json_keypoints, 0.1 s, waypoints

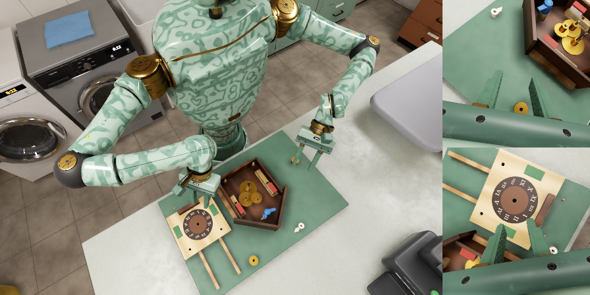R 402 -287 114, 28 -30 -91, -79 -61 -4, 32. L 471 69 96, 32 -56 -76, -86 -50 1, 42. Base. Camera 616 -284 808, -43 19 -88, 52 85 -7
{"right": {"points": [368.0, -250.9, 223.0, 422.4, -270.5, 114.6, 381.3, -302.6, 112.4]}, "left": {"points": [432.9, 135.9, 187.9, 444.7, 53.0, 96.5, 498.1, 84.1, 96.1]}, "base": [0.0, 0.0, 0.000]}

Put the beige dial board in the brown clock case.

{"right": {"points": [366.5, -274.6, 205.5, 408.9, -315.5, 97.8, 358.4, -328.7, 95.5]}, "left": {"points": [432.8, 136.0, 188.2, 444.6, 53.1, 96.8, 498.0, 84.1, 96.4]}, "base": [-0.2, 0.1, 0.000]}
